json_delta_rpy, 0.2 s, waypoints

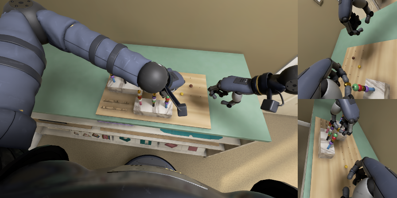R 404 -221 160, -6 4 -100, 56 83 0, 9, tips 18 30 106, 18 64 108, 6 44 74, -10 40 66, -21 39 60. L 408 -29 173, 15 13 -98, -71 70 -1, 2, tips 18 -34 106, 19 -57 108, 6 -45 63, -10 -43 56, -22 -42 51. Base. Head 8 60. Camera 116 9 609, 50 7 -86, 14 -99 0

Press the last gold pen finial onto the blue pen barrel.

{"right": {"position": {"x": -0.1, "y": 0.4, "z": 0.0}, "thumb": {"thumb_x": 0.3, "thumb_y": 0.3, "thumb_z": -0.3}, "index": {"index_x": -0.1, "index_y": -0.3, "index_z": -0.1}, "middle": {"middle_x": 0.0, "middle_y": 0.2, "middle_z": 0.3}, "ring": {"ring_x": -0.1, "ring_y": -0.7, "ring_z": -0.7}, "little": {"little_x": 0.2, "little_y": -0.1, "little_z": 0.0}}, "left": {"position": {"x": 2.0, "y": 2.9, "z": -7.1}, "rotation": {"roll": -0.8, "pitch": -1.1, "yaw": 0.0}, "grip": 0.00, "thumb": {"thumb_x": 1.3, "thumb_y": -4.9, "thumb_z": -2.0}, "index": {"index_x": 1.1, "index_y": 5.9, "index_z": -3.1}, "middle": {"middle_x": 0.0, "middle_y": -0.1, "middle_z": 0.0}, "ring": {"ring_x": -0.1, "ring_y": 0.3, "ring_z": 0.0}, "little": {"little_x": 0.3, "little_y": -0.1, "little_z": 0.0}}}
